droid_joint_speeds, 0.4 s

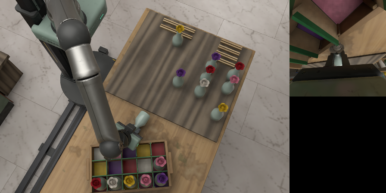R joints 40 55 -6 72 32 77 42, 529 -323 889, 9 53 -84, -98 17 0, 21. Torso joints 519. Base. Camera 665 -517 1946, -14 30 -94, 91 42 0

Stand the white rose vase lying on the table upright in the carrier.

[-0.16, -0.21, -0.10, 0.00, -0.30, 0.01, -0.10, 1.00, 0.000, 0.000, 0.000, 0.000]
